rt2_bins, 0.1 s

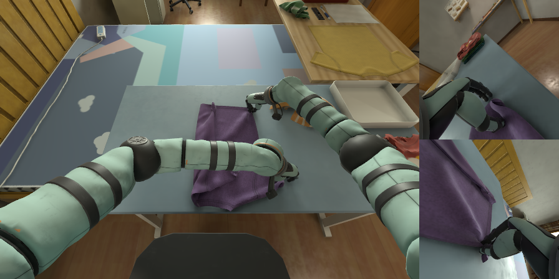R 653 -172 794, 21 -5 -98, 47 88 5, 0, tips 13 32 105, 18 42 105, 3 37 104. L 349 -230 793, 0 1 -100, -23 97 1, 46, tips 12 -10 104, 17 -69 105, 3 -69 105. Base. Head 0 50. Camera 126 -1 1371, 55 0 -83, 0 -100 0

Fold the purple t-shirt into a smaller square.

0 128 128 128 128 128 128 255 128 128 128 128 128 128 128 128 128 128 128 128 128 128 128 138 127 126 128 128 130 128 128 130 128 128 128 128 128 128
